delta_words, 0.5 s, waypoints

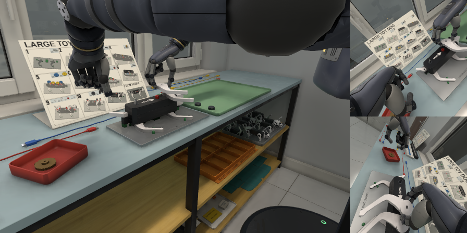R -46 176 745, -1 100 -1, -95 -2 -32, 35, tips 15 19 124, 24 69 125, 6 69 125, -10 42 56, -22 42 51. L -170 153 517, 14 99 9, 54 0 -84, 12, tips 18 -28 107, 18 -66 108, 7 -43 74, -10 -40 66, -21 -39 60. Base. Camera 1024, 1 37 93, 100 -2 0

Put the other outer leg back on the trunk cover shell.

R left 71 down 1 near 70 ccw 2 tipleft 1 close 15t501522495i499490498m500490497r500499501l501499500 L right 0 open 1t500500500i500500500m500500500r500500500l500500499 B500500500
